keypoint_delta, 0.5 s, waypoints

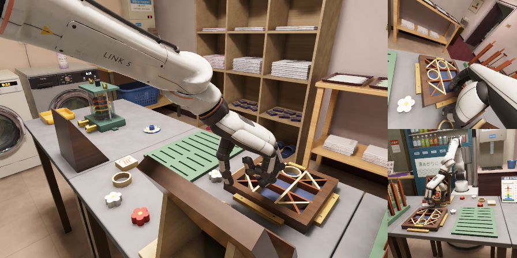R 121 341 468, 2 100 1, 100 -2 4, 58, tips 21 27 177, 34 106 178, 9 106 178, -14 57 94, -30 56 84. Base. Camera 416, -1 40 92, 100 2 0

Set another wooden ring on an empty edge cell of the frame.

R440508464495499518499501471t500500500i500500500m500500500r500500500l500500500 B500500500
